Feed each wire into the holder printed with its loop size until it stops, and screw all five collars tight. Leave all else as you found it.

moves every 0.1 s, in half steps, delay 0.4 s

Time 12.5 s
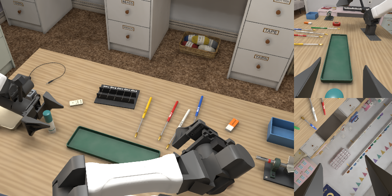C546 R531671378497521598424436511075 L432684403592517465463515409075

hold
R508512501488506504500 L500492503502500499500
R518528503470516511500 L501480507504500499500
R524540514447518514500 L501456517512498496500
R523544528427514515500 L503426526525496493500
R518550542412510509500 L505406535538496493500
R515558550405506497500 L507394543546496493500
R509572552402504484500 L514406553555500504500
R502576550405500469500 L521426560565506517500
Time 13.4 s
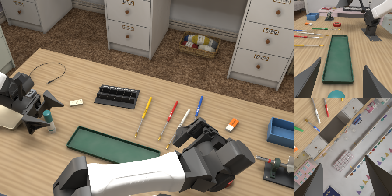C546 R532672380496531595426435518075 L432681405593517466463519409075

R494580549412496458500 L532466577575520532500
R484578547423492449500 L543520594578534545500
R476572543434490448500 L549580602581546552500
R470562540448486449500 L551628598585554557500
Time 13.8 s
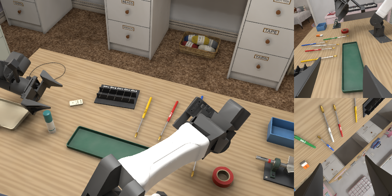C546 R530678391489566574423447536075 L434664413594520472466544417075

R475546533462488456500 L555654584589556552500
R482532522473492467500 L564662572591552545500
R493518513484496477500 L569650560585546534500
L570632548575538526500
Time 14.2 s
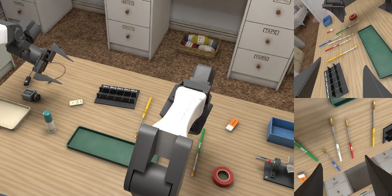C546 R524689400498589545411478540075 L444661431587543475451568445075

L563602542564530518500
L548574533549520512500
L530546527533512506500
hold
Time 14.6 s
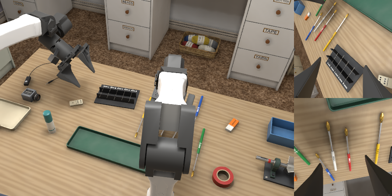C546 R520694405509594534406497534075 L456682441570567477429570488075

hold
L502508512508502501500
hold
R500500497497502500460 L501506507506502501460
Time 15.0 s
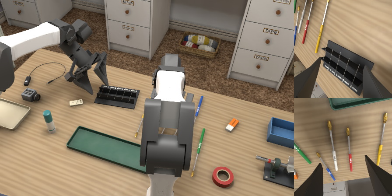C546 R520694405511594533406499535075 L463692444564575485425566511075

R508502488494498499460 L495510509504502505460
R520506474490490500460 L483514511503502510460
R544512446484486503475 L472520523501500514473
R571518416478484505500 L462524536502498519500
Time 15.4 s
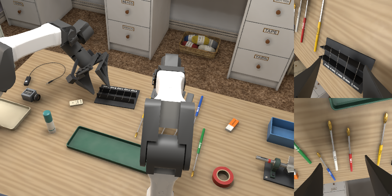C546 R520694405511594533406499535075 L463693445564575487426566512075

R587524391475486507500 L463528546504496517500
R586528378476488512500 L474530544506496513500
R572536385480492514500 L484530531
R551542404484496513500 L490526516
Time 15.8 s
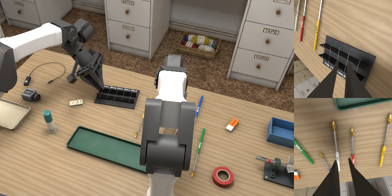C546 R524695402511595530406500534020 L462694447562577488424563514015

R528540436490498510500
R512534464495496507500
R506522488 L496508498
hold
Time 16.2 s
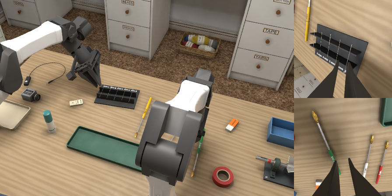C546 R538699385508598519407500536020 L460697454559580492421560514015

R502508506503496500500
hold
hold
hold
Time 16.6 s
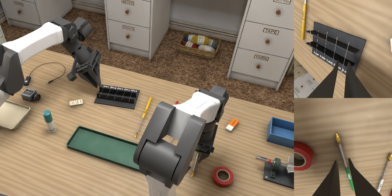C546 R540704378504599514407498536020 L459698455558581492421559514015

R501504504 L497508500
R506512511504498499500 L505514506501500502500
R513524516507496497500 L513522513504498502500
R511538514506496498500 L518532506
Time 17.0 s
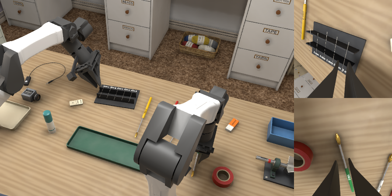C546 R541705378504599515406498535020 L459698455558581492421559514015

R507546512504496499500 L519536498501498502500
R505544509 L520536489501500502500
R503536507503498500500 L515526490501500502500
R503524507502498499500 L512512496
R505516509 L508504501504498499500
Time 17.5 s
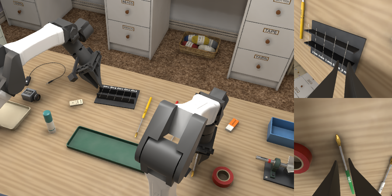C546 R541708378504599515406498535020 L461701455558581492420558515015

hold
hold
R506512508
hold
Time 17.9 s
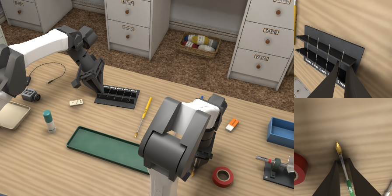C546 R541713378503599514406498535020 L462706452557582490419557515015

hold
L503490507
L503488507
hold
L504490505
hold
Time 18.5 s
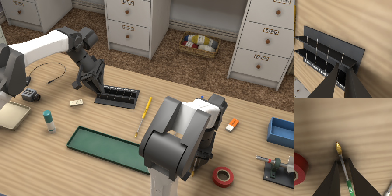C546 R541713378503599514406498535020 L463706452557582490419558514015

hold
hold
hold
R505512509504498499480 L500498500498498501484
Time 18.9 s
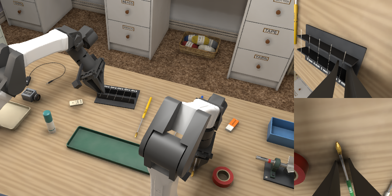C546 R541713378503599514406498535020 L463705453558581492420558515015

hold
hold
hold
hold
hold
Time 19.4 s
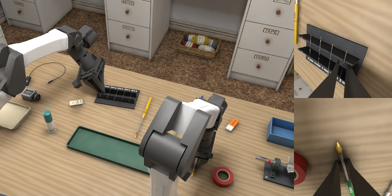C546 R541713378503599514406498535003 L463705453558581492420558515000

R502502509506502498500 L503492507503496500500
R499490511507506499500 L508480516509492498500
R488472520508516501500 L516460526518482493500
R477450532507528505500 L521442532525472490500
R456432541502538509500 L521430532531460485500
R436426545494546515500 L518426532536450481500
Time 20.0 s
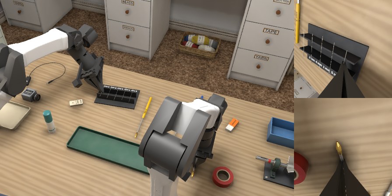C546 R541713378504599515406498535003 L464704453558581493420558515000

R415422548487556519500 L507430533543432480500
R402422554482568522500 L495430538550412480500
R388422565480580526500 L481434531559390480500
R377426580481594528500 L468432521565372478500
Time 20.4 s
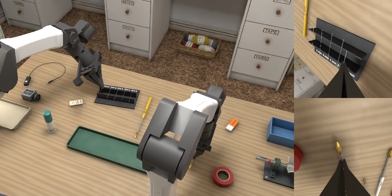C546 R538704386505598519410496544003 L464697453560580506420559510000

R364436593483606530500 L457422514573360469500
R356448605484618531500 L449404510578356460500
R350462614484626534500 L441378504583358443500
R353474620484630534500 L437362489585368433500
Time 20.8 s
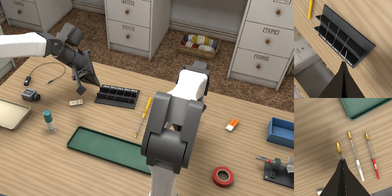C546 R524692398500599516426489566003 L460691448552574543421561492000

R357484616482624532500 L448374465577392433500
R364490605483612530500 L467400447562418440500
R384492582484588521500 L490432456545444453500
R406492556486562514500 L505458475529464469500
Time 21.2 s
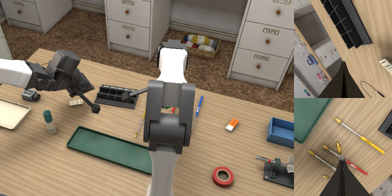C546 R503685415493599513466485593003 L456683441524548585440576474000

R437494531 L509476495
R462496510 L508484504
hold
R493500498 L501490504
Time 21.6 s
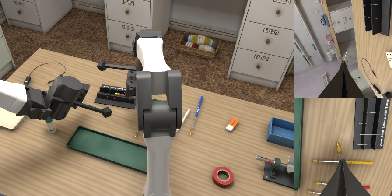C546 R484684430487598512508489599003 L455674432504523597465592480000

hold
R499502498
R499502498498502501500
hold
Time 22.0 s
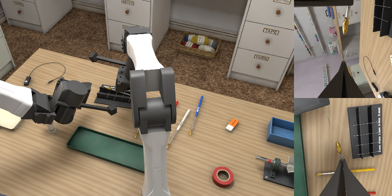C546 R479683431486598511516491598003 L456673432500520598469593481000

hold
L517494505501500494500
L531496506501502494500
L538498505501504494500
L534502503499504496500
hold
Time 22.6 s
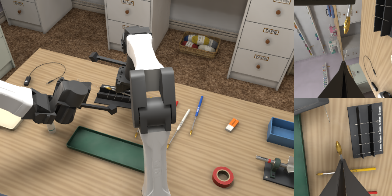C546 R479683431486599510517492598003 L456673433500519598470594482000

L517498499
hold
hold
hold
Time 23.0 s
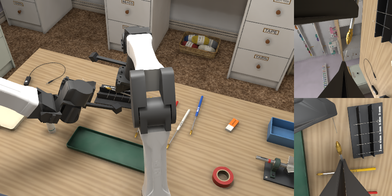C546 R479683431486599510517492598003 L460673433501519598471594482000

hold
L509502498499504498500
L512504496497506500500
L513504494
L512504496497506500500
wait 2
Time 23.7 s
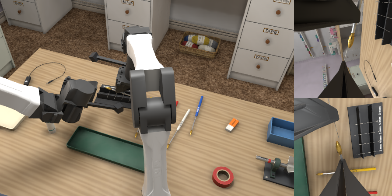C546 R479683431486599510517492598003 L461673433502519598471594482000

hold
hold
L498502501501500504500
L494500502503498507500
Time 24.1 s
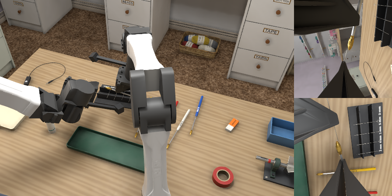C546 R479683431486599510517492598003 L462673433504520598471594482000

L498502501501500507500
L504502499501502504500
L506502498500502503500
hold
hold
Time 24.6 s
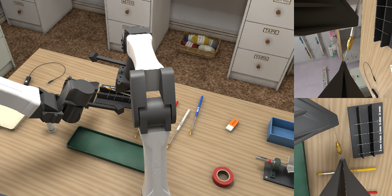C546 R479683431486599510517492598003 L462673433504520598469593482000

hold
hold
L496500501501498502500
L490498503503494503500
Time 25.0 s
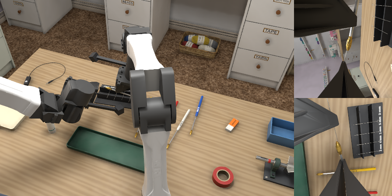C546 R479683431486599510517492598003 L462673433504520598469593482000

L490496503
hold
L497500500503500503500
L505504496500504503500
L506504495
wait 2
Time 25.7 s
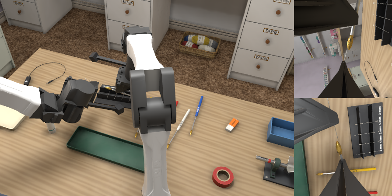C546 R479683431486599510517492598003 L462673433502519598469593482000

hold
hold
L512502496496506495500
L518504493494510492500
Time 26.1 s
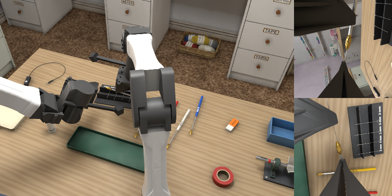C546 R479683431486599510517492598003 L462673433503519598468593483000

L518506493
L515506496495508497500
hold
hold
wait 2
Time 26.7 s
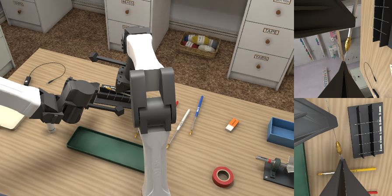C546 R479683431486599510517493598003 L463673432506521598469593482000

L506506495501500494500
L506508495502496490500
L509508495503494487500
L512506496
L513504497
L514504499
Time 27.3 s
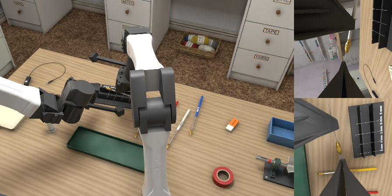C546 R479683431486599510517493598003 L464674432507521597469593482000

L514506499
L513506497
L512504496
hold
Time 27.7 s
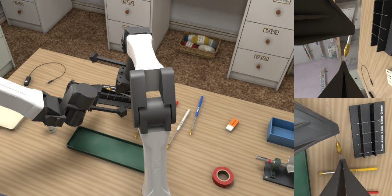C546 R479683430486599509517493598003 L465675431505520598473595482000

hold
L509504495499504498526
hold
R493498503
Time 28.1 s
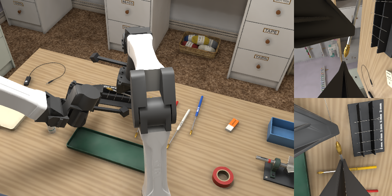C546 R480683431487599509518493598003 L466675432504519598474595483000

hold
L521500494495516497500
L547498485490542490500
L556498480483568488500
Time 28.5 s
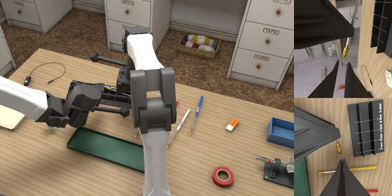C546 R480683431487599510518493598003 L466675431504519598474595483026

L548496479475588485500
L536494478470600483500
L532496469466606481500
L531500456464610481500
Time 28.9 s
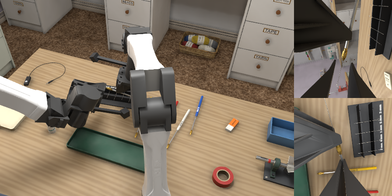C546 R480683431487599510518493598003 L468676431511522597473595482026

L533502445458612480500
L530502439454610478500
L525504439447606479500
L520510448444596479500
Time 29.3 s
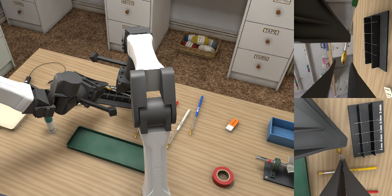C546 R480683431487599510518493598003 L468676433546531583473594479026

L516516459444584481500
L510516468449566485500
L507512477457548488500
L504508479468532492500
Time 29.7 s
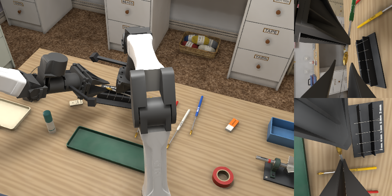C546 R479683431486599510518493598003 L471676432579536549473593474026

L500504482
hold
hold
hold
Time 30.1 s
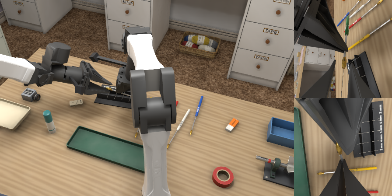C546 R479683431486599510518493598003 L473678432591537517471589464026

hold
hold
L497498500500500503500
L496496501504496505474
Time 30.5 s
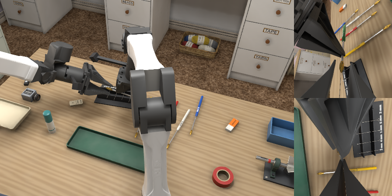C546 R479683431486599510518493598003 L473678430593536510470587461026

L494496502
L495498504
hold
L498502504508500501500
